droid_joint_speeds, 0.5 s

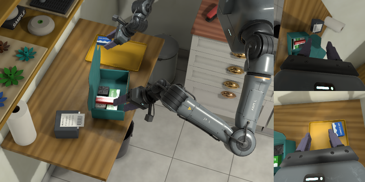R joints 50 55 -83 107 -22 -63 -65, 553 -287 106, 69 -21 -69, -29 -96 1, 60. L joints 22 47 -17 121 -62 -43 10, 551 230 273, 72 -25 -64, 67 0 75, 51. Torso joints 603. Base. Camera 652 1197 1620, -10 -60 -79, -99 15 1

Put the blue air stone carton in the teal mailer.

[0.02, 0.25, -0.19, -0.21, 0.43, 0.42, -0.27, 0.36, 0.00, 0.00, 0.00, 0.00, 0.00, 0.00, 0.00, 0.46, 0.000, 0.000, 0.000, 0.000]
